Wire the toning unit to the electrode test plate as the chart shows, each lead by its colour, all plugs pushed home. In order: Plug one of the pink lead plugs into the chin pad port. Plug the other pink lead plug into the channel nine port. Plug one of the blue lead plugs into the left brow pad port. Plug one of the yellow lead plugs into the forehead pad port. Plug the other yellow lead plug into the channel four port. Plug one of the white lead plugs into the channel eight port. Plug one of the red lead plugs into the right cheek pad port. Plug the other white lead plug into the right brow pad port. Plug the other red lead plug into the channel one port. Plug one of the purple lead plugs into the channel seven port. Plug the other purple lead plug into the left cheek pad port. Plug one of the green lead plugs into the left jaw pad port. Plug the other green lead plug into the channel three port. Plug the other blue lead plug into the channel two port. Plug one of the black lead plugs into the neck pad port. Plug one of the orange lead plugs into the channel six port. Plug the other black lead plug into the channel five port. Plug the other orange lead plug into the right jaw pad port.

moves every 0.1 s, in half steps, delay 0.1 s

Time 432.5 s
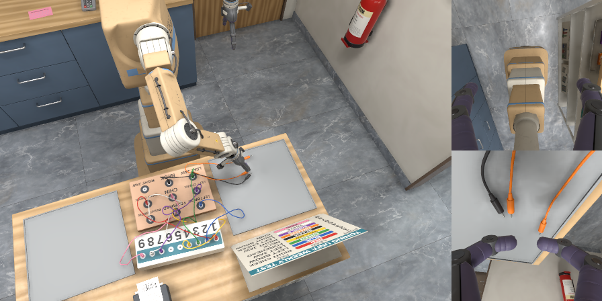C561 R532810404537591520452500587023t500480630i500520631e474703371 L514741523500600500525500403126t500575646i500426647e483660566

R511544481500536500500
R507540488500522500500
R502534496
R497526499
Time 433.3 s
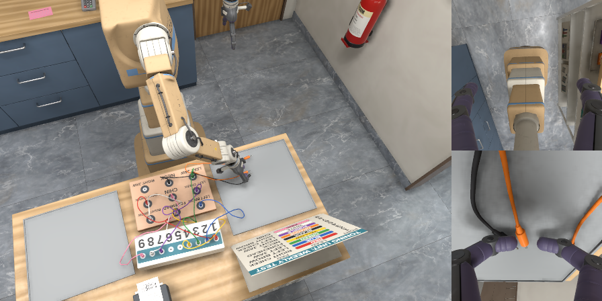C561 R535825400541590511474500597023t500481630i500520631e474717375 L514741523500600500525500403126t500575646i500426647e483660566

R494508509t500499501
R492510510
R492512510t500504501i500495500
R493510507
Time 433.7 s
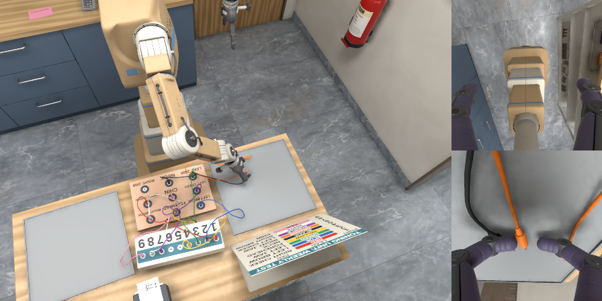C561 R534825401542590510474501597022t500481629i500520631e473718376 L514741523500600500525500403126t500575646i500426647e483660566

Rt500504501i500495500
Rt500503501i500495500
Ri500496501
Rt500502501i500499501
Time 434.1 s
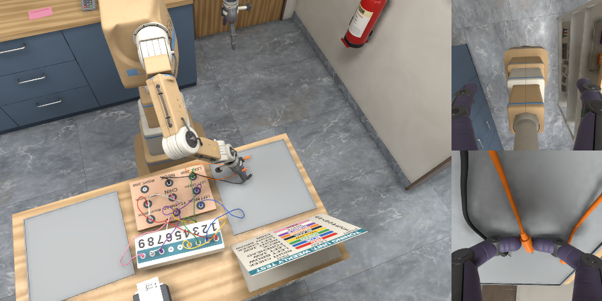C561 R534827402541590511474500597011t500486629i500514630e473719376 L514741523500600500525500403126t500575646i500426647e483660566

Rt500502498i500494497
Rt500507495i500486491
Rt500511492i500480486
Rt500510494i500482488
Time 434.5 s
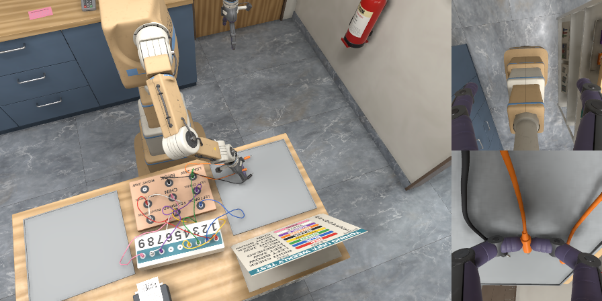C561 R534827402541591512474499596007t500488628i500511629e473719376 L514741523500600500525500403126t500575646i500426647e483660566

Rt500511494i500480488
hold
Rt500512494
R497494502497500499500i500480487
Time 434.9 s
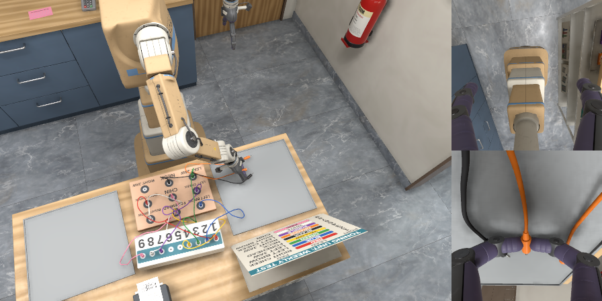C561 R534827402541590512474499596006t500488628i500511629e473719376 L514741523500600500525500403126t500575646i500426647e483660566

R497470502494498499500
R499440503490494500500t500510494i500481488
R498414504472488502500t500508496i500484490
R496398505455480504500t500509494i500482488
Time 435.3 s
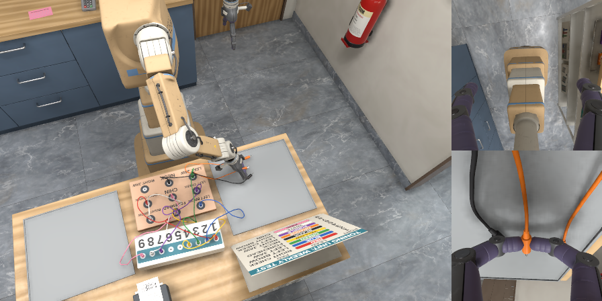C561 R534821402541591509472503596006t500488629i500511630e474714374 L514741523500600500525500403126t500575646i500426647e483660566

R490390500444474506500t500511493i500481486
R486390490443474509500i500480486
R471408464446474513500t500513493i500478485e531494513
R452430436445474515500e525494512
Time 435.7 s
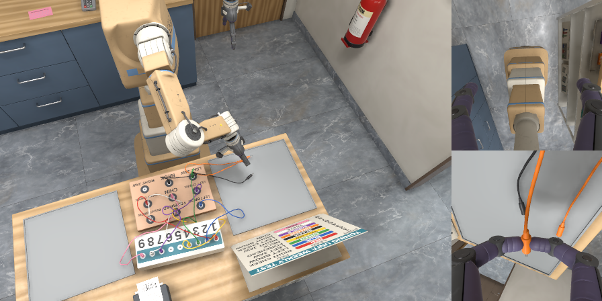C561 R532798401538591482455535582006t500488629i500510630e478706373 L514741523500600500525500403126t500575646i500426647e483660566

R449456435454480514500e517502510
R458480449466486514500e513506505
R464496457475490512500e513496505
R465500459476492511500e522486507
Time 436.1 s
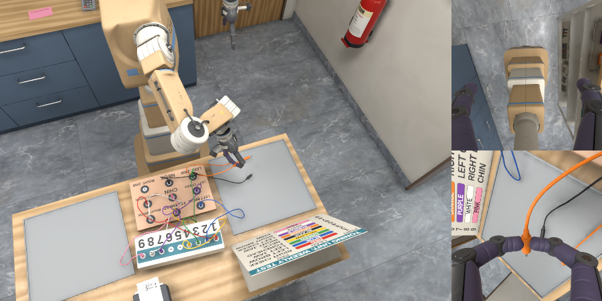C561 R522788388534585460439553560005t500489629i500510631e481704374 L514741523500600500525500403126t500575646i500426647e483660566

R464498457476492511500t500510494i500482487e526480509
R458496451475490512500t500507496i500486491e524478510
R451498446472490516500t500509495i500484489e527484511
R446498442471490517500t500506497i500488492e528490513
